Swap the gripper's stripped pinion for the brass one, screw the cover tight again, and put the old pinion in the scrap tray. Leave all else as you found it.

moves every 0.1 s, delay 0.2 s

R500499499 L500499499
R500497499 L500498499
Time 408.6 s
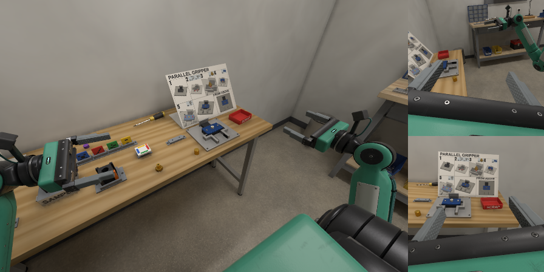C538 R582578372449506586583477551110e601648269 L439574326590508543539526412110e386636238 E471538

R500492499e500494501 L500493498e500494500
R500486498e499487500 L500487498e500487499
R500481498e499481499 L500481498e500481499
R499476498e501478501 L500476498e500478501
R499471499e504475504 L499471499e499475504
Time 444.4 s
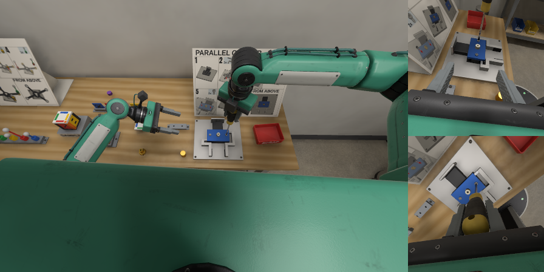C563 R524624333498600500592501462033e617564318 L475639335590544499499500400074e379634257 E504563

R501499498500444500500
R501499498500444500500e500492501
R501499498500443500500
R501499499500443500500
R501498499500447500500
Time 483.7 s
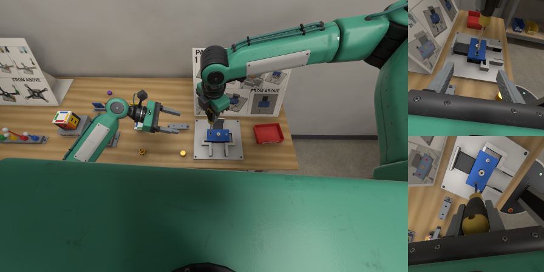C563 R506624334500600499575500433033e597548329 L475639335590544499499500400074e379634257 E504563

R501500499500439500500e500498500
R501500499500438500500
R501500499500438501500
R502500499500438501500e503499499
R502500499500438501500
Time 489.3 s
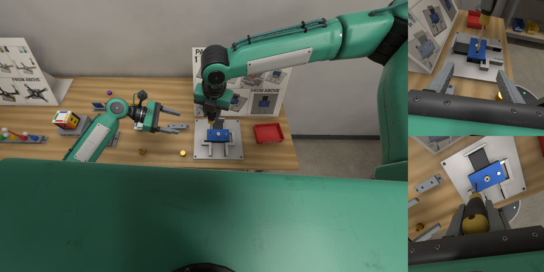C563 R506622334499600500600501494033e597545329 L475638335590544499499500400074e379634257 E504563

R501499499500438501500e499499500
R501499499500439501500
R501499499500443501500
R501495499500463501500
R501492499500490500500
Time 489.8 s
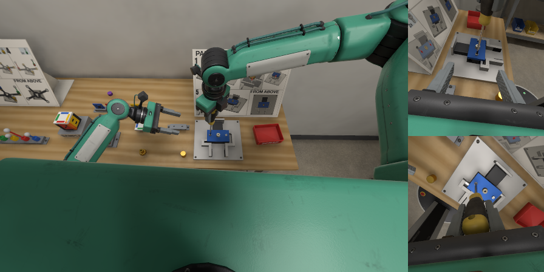C563 R506624334499600500550500587033e597547329 L475640335590544499499500400074e379634257 E504563

R501493499500523500500e500495499
R500497498500547500500e497497500
R500499498500559500500
R500498499500561500500
R501500499500561500500e500500500
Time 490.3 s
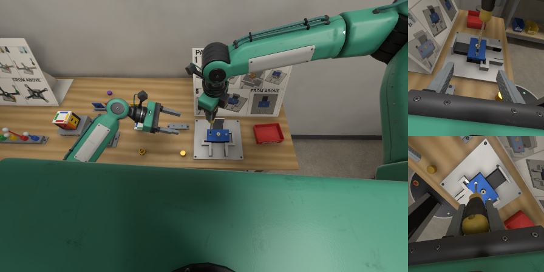C563 R506621334499600500569501573033e597544328 L475639335590544499499500400074e379634257 E504563

R500499499500561500500
R500499499500561499500e497499501
R500499499500562499500
R501499500500562500500e500499500
R501499500500562500500
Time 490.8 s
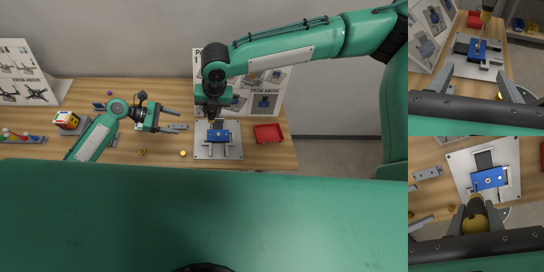C563 R506621334500600500595500470033e597545329 L475639335590544499499500400074e379634257 E504563

R501499499500562500500e500499500
R501499499500561500500
R501499499500561500500e499500500
R501499499500562500500
R501499499500562500500e499500500
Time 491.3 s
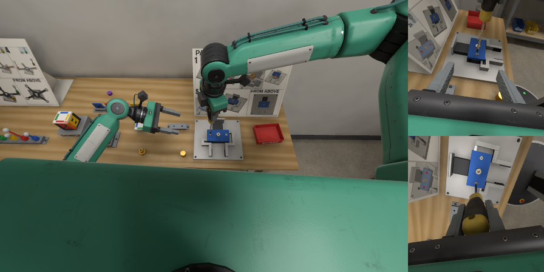C563 R506621334499600500514500401033e597544328 L475639335590544499499500400074e379634257 E504563

R501499499500562500500
R501499499500561500500e499499500
R501499499500561500500
R501499499500562500500e500498500
R502499499500562500500
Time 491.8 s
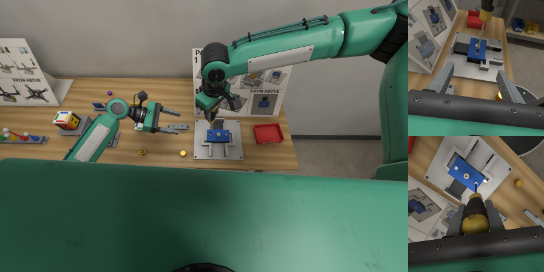C563 R506622334499600500417499444033e597544328 L475639335590544499499500400074e379634257 E504563

R501499499500562500500e500498500
R501499498500558500500
R501498499501536500500
R501499499501514501500
hold
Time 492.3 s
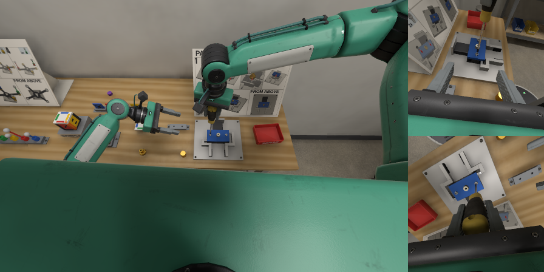C563 R506622334499600500411500546033e597544328 L475639335590544499499500400074e379634257 E504563

R501499498500500500500
R501499499
R501503499
R501506499500496500500
R501505499500476500500
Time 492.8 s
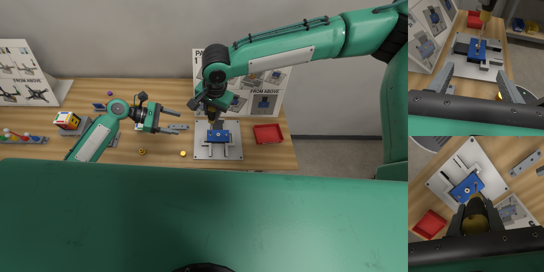C563 R506622334499600500413499550033e597544328 L475639335590544499499500400074e379634257 E504563

R500501499500454500500e500499500
R500499499500443500500
R500499499500440500500
R501499499500440500500e501500500
R501500499500440500500
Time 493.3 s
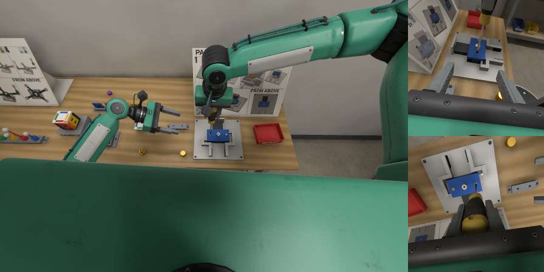C563 R506623334499600500401499487033e597544328 L475638335590544499499500400074e379634257 E504563

R501500499500440500500e498500501
R500500499501440500500
R500500499501440500500
R500500499501440500500e500500500
R501500499500440500500
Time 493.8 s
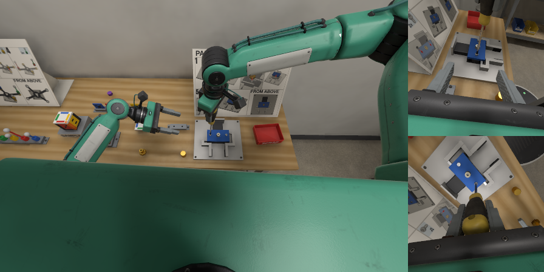C563 R506624334499600500466499406033e597546329 L475640335590544499499500400074e379634257 E504563

R501500499500440500500
R501500498501440501500e499501500
R501500498501440501500
R501500498501440501500
R501500499500440500500e501499500
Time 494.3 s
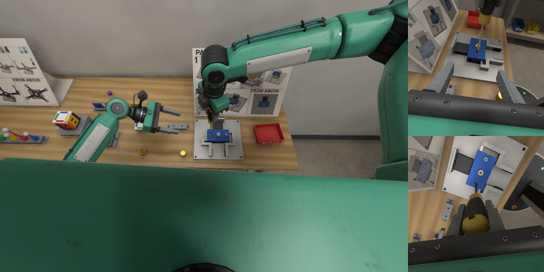C563 R506623334499600500568500427033e597545329 L475639335590544499499500400074e379634257 E504563

R501500499500440500500
R501500499500440500500
R501500499501441501500e500501500
R501499499500445501500
R501496499500464500500
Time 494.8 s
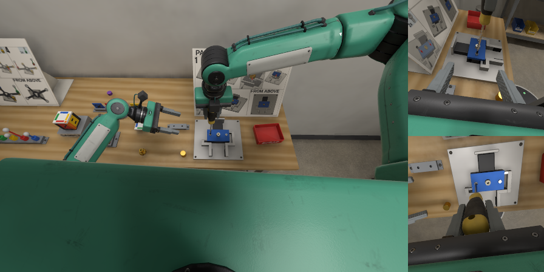C563 R506623334499600499596501527033e597545329 L475639335590544499499500400074e379634257 E504563

R501492499
hold
R501496498500500501500
hold
R501499499
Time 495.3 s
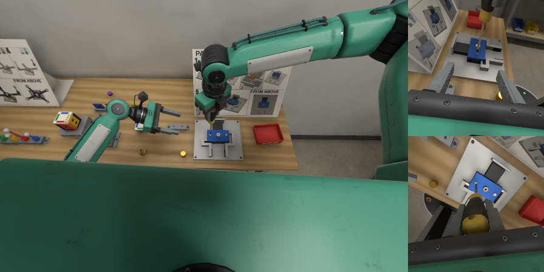C563 R506622334499600499576501564033e597544328 L475640335590544499499500400074e379634257 E504563

R501499499
R502494499
R506489499501500500500
R516484500503503502500
R527482501505506504500
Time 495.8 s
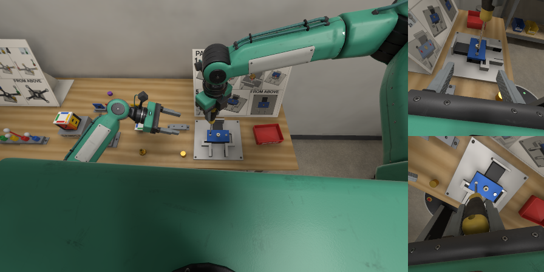C563 R507621334499600499576501565033e598543328 L475640335590544499499500400074e379634257 E504563

R541486503508510507500
R552492504511513510500e566499460 L504500499
R559496504513515513500e573506447 L510502498500500501500
R561497505513516514500e574513436 L517505498500500502500
R561497505512516515500e568518427 L527508498500500504500
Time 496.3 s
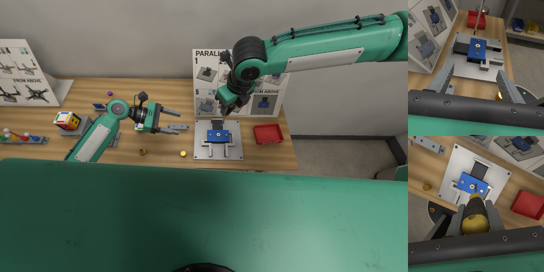C563 R526614336488598515586503552033e627541310 L475639335590544499499500400074e380635257 E504563

R561498505511515515500 L534512497500500504500
R562497505511515516500 L538514497500501505500
R561497505511515517500 L539515497500501505500
R561497505510514518500 L539514497501500505500
R560497506509513519500 L539514497501500505500
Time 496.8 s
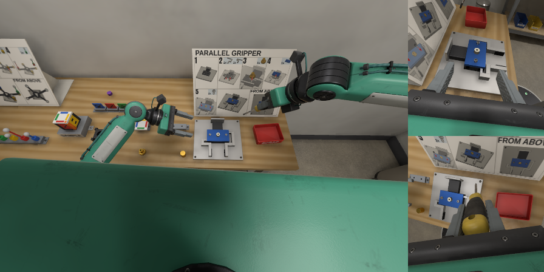C563 R558613339469586541594520528033e657552266 L491645334586550498498500400074e390640264 E504563

R557496505509512519500 L537514497500500505500
R551496505508511517500 L533512498500500504500
R539496503506508513500 L524509498500500503500
R525497502504505508500 L514506498
R510498501502503504500 L505502499500500501500
